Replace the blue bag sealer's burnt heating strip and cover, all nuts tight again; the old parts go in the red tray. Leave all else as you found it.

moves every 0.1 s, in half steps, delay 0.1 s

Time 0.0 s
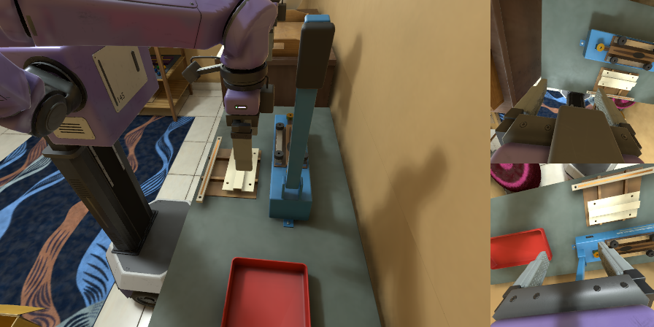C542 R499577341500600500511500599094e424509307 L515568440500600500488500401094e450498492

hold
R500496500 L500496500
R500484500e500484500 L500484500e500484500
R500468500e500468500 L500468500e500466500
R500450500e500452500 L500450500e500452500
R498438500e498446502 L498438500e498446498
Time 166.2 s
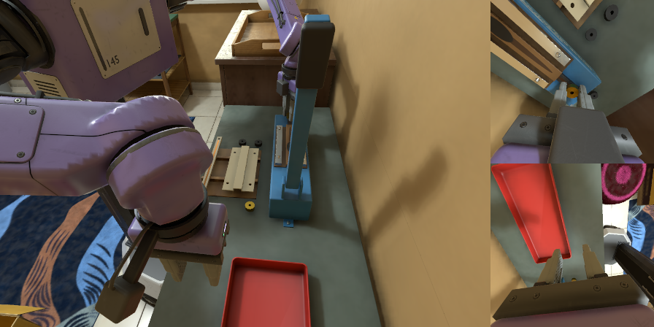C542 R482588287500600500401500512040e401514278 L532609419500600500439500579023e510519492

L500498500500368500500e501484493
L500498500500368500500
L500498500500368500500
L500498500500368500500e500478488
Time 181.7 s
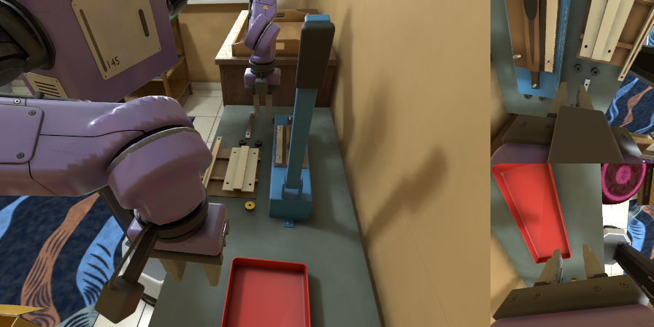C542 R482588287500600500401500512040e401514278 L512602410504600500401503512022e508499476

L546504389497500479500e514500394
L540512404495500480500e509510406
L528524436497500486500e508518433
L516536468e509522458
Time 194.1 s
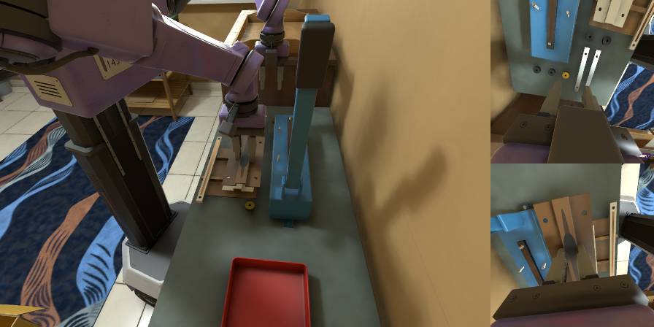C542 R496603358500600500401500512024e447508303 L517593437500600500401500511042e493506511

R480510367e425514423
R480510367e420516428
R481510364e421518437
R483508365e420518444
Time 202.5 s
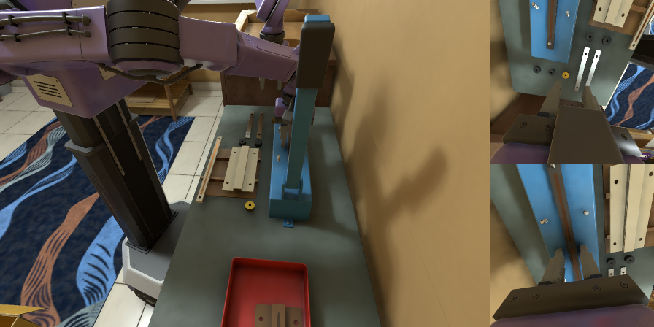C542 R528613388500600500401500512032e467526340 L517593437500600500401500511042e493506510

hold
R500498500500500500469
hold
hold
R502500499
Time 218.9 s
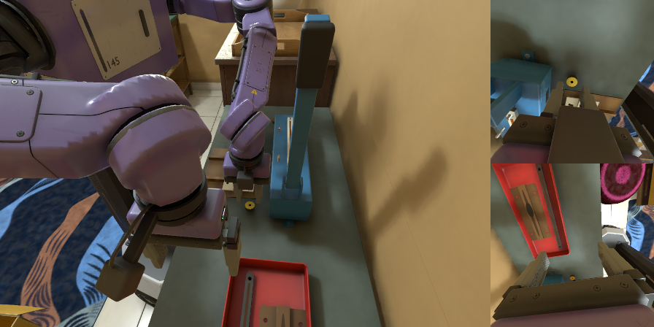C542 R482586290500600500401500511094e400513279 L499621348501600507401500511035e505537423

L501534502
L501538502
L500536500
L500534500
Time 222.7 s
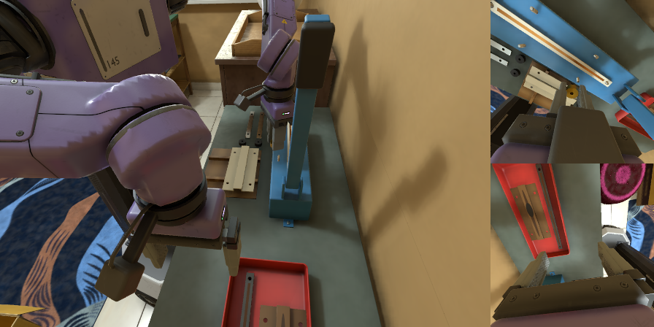C542 R482586290500600500401500511094e400513279 L520602375500600500545500411023e511507448

L546508451491440500500
L521514431489472501500
L502516423487490501500
L494518428488498500500
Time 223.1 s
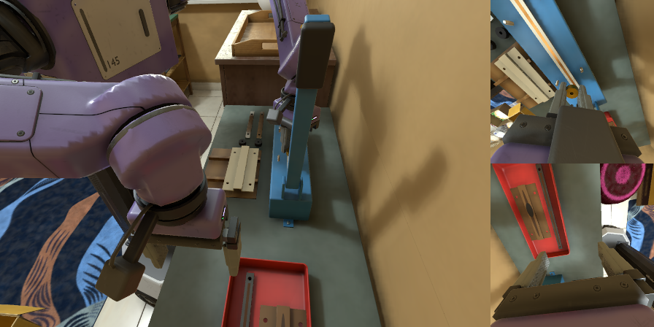C542 R482586290500600500401500511094e400513279 L525604364499600495567497426023e510510440

L494520444491500500500e495530464
L495516466e498524480
hold
hold
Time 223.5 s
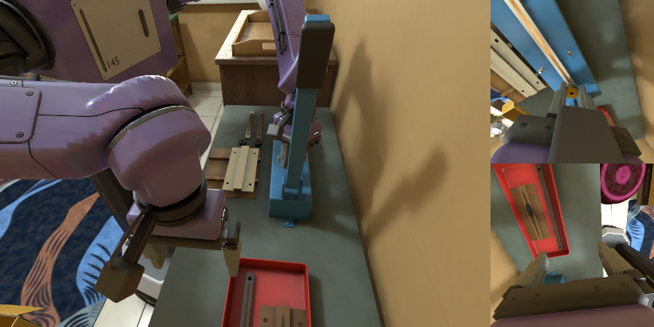C542 R482586290500600500401500511094e400513279 L524607357499600491568494426023e510514435

hold
hold
L500504500
L500510500
L500514500
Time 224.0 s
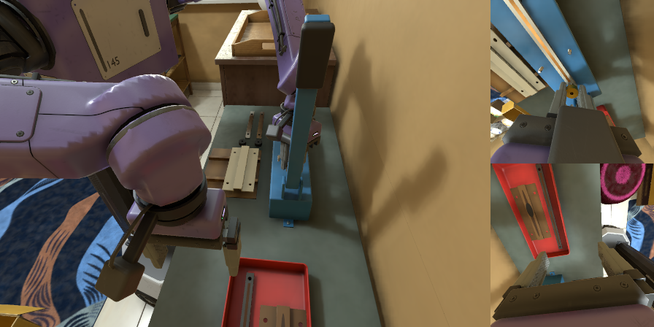C542 R482586290500600500401500511094e400513279 L524607357499600491567494426023e510515435

L500514500
hold
L500504500499508498500
L498502501499544494500
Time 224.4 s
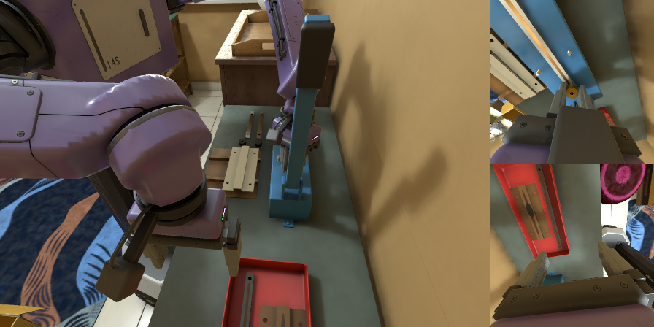C542 R482586290500600500401500511094e400513279 L525609357498600491567495426024e510516435

L498502501497586490500e512524516
L498502501498616488500
L498502501498628488500e514536520
L498502501498632488500
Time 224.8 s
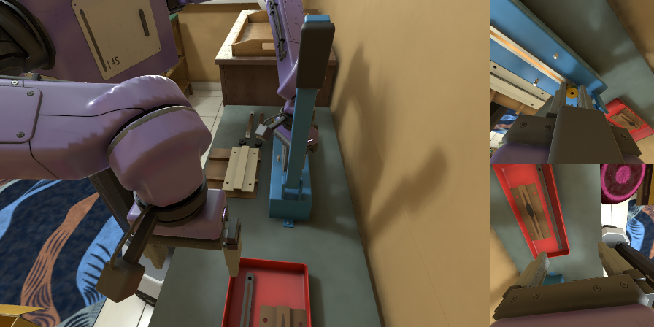C542 R482586290500600500401500511094e400513279 L525609357499600491523491403024e511520437

L498502501498632488500e511538519
L498502501498632488500
L497502504499632489500e508536518
L499502503499632489500
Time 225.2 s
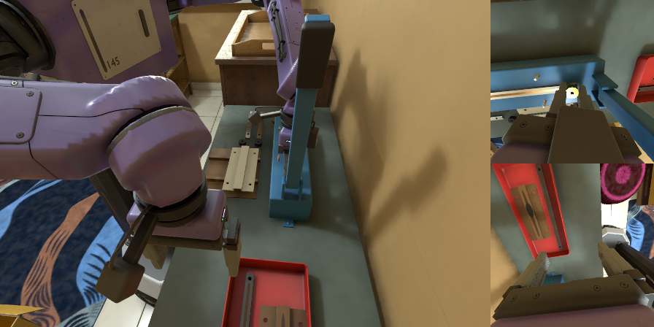C542 R482586290500600500401500511094e400513279 L525609356500600491446492416024e513525439

L499502503499632489500e506534515
L499502503498632488500
L499502503498630488500e503532514
L499502503499630487500
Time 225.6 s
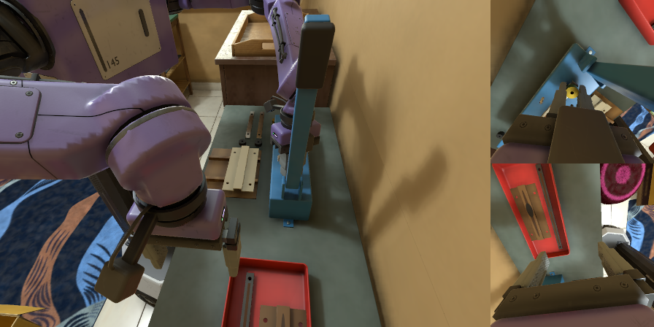C542 R482586290500600500401500511094e400513279 L524609356499600490402497481024e514531442

L499500503499632487500e501530511
L499500503499632487500
L499500503499632487500e499530507
L501500502498630485500
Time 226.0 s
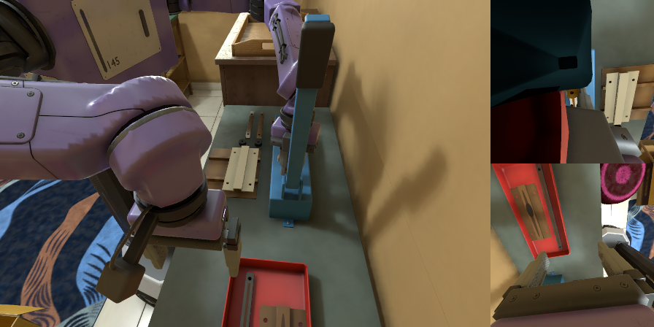C542 R482586290500600500401500511094e400513279 L524609356498600491418504557024e514535443

L501500502497632486500
L501500502497632486500e499522507
L501500502497632486500
L501500502497630486500e499524510
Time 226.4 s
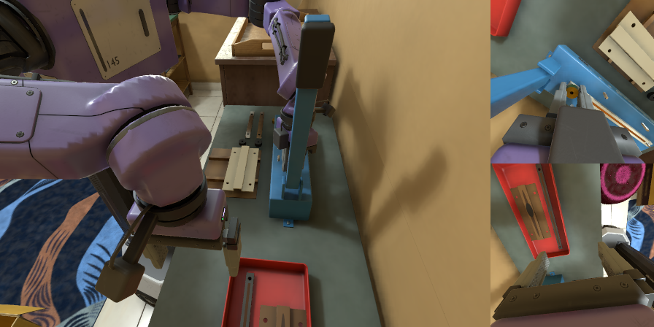C542 R482586290500600500401500511094e400513279 L524609356498600491484508598024e514539443

L501500502498630488500
L500500500498630488500e497526506
L500500500496630489500
L500500500496630489500e497526506
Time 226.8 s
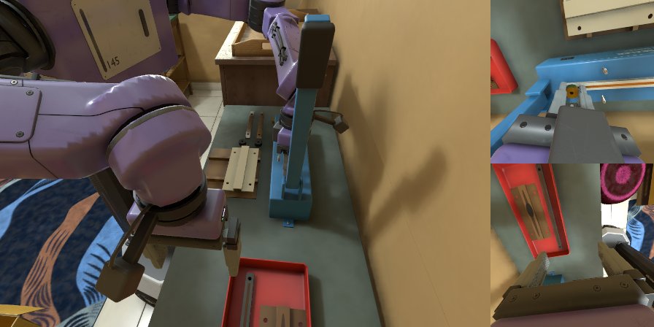C542 R482586290500600500401500511094e400513279 L524609356499600491559507580024e513543444

L500500500497624490500
L500500500498588492500
hold
hold
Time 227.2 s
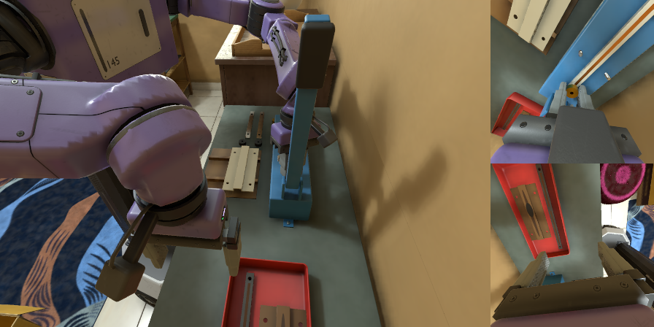C542 R482586290500600500401500511094e400513279 L524609356499600490596504527024e513545444

hold
hold
L498500501500456504510e500502500
L498500501500412509508
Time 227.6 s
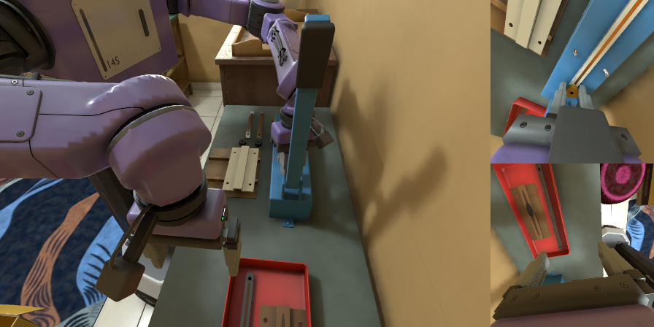C542 R482586290500600500401500511094e400513279 L524609356499600490597504526023e513545444

L500500500502380512500e502486499
L501500502502372512500
L500500500502370512500e503480496
L500500500502370512500
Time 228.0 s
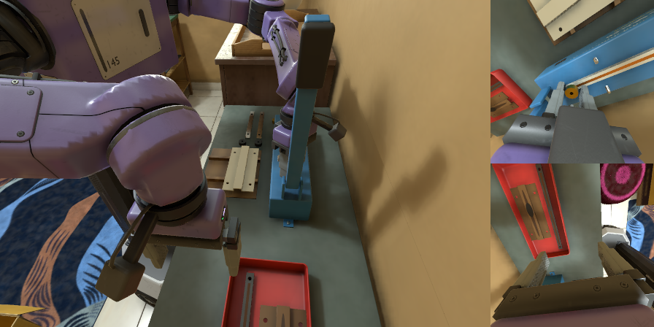C542 R482586290500600500401500511094e400513279 L524610357499600491557508582031e513542444

L500498500501370511500e502484499
L500498500501370511500
L500500500501368513500
L500500500501368513500e502478499
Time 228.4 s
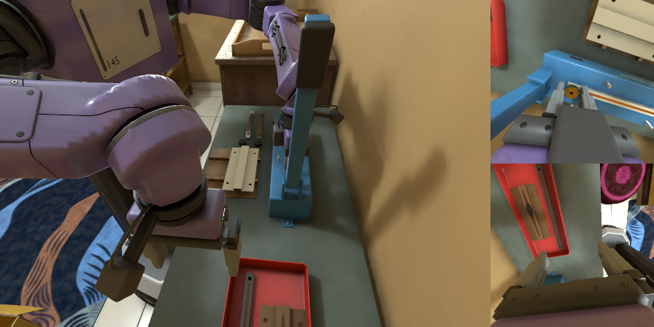C542 R482586290500600500401500511094e400513279 L524609356499600491481509598031e514538443

L501500502501370513500
L500500500502370512500e500480496
L501498502502370512500
L500500500502370512500e499478494
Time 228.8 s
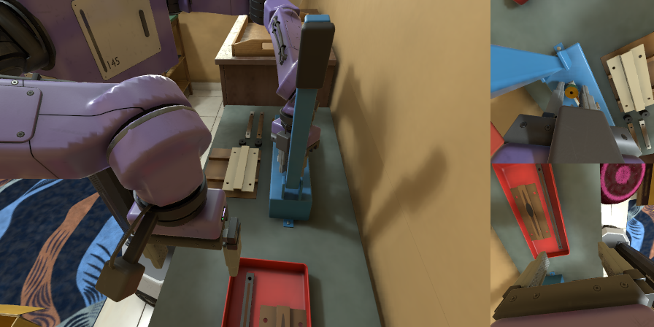C542 R482586290500600500401500511094e400513279 L524610356499600490416504554031e514534442

L500498500502370512500
L500500500501370513500e500476491
L500498500501370513500
L500500500501370513500e498476492
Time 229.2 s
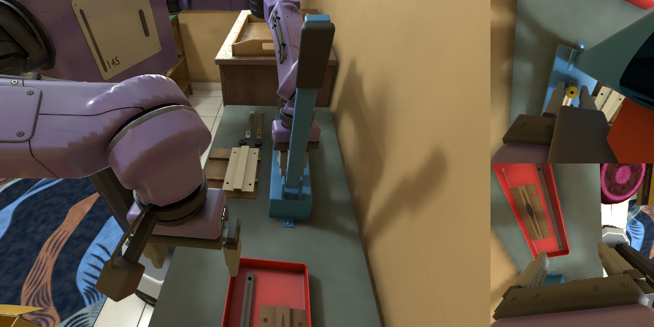C542 R482586290500600500401500511094e400513279 L524610356499600491402497478031e514530441

L500500500502370512500
L500500500502368512500e495474491
L500500500502370512500
L500498500501370511500e494474490
